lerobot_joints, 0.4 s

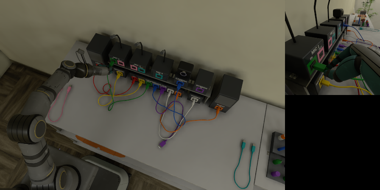R joints -25 25 -10 94 117 -51 -19, 612 19 145, 71 0 -71, -1 -100 0, 0, tips 13 30 104, 14 45 106, 5 37 58. Torso joints 494. Base. Camera 165 -349 1000, 39 17 -91, 37 -93 -1
{"j1.pos": -24.7, "j2.pos": 25.2, "j3.pos": -9.7, "j4.pos": 93.9, "j5.pos": 117.5, "j6.pos": -51.3, "j7.pos": -19.4, "grip.pos": 0, "thumb_x.pos": 12.7, "thumb_y.pos": 30.4, "thumb_z.pos": 104.2, "index_x.pos": 13.7, "index_y.pos": 45.3, "index_z.pos": 105.5, "middle_x.pos": 5.0, "middle_y.pos": 36.9, "middle_z.pos": 57.7, "t1.pos": 494.5, "forward.pos": 0.0, "left.pos": 0.0, "turn_left.pos": 0.0}

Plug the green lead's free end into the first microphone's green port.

{"j1.pos": -24.2, "j2.pos": 26.3, "j3.pos": -9.6, "j4.pos": 92.3, "j5.pos": 117.9, "j6.pos": -51.2, "j7.pos": -20.2, "grip.pos": 0, "thumb_x.pos": 12.9, "thumb_y.pos": 37.3, "thumb_z.pos": 102.2, "index_x.pos": 14.8, "index_y.pos": 37.8, "index_z.pos": 103.0, "middle_x.pos": 5.0, "middle_y.pos": 36.9, "middle_z.pos": 54.9, "t1.pos": 494.5, "forward.pos": 0.1, "left.pos": 0.1, "turn_left.pos": 0.0}
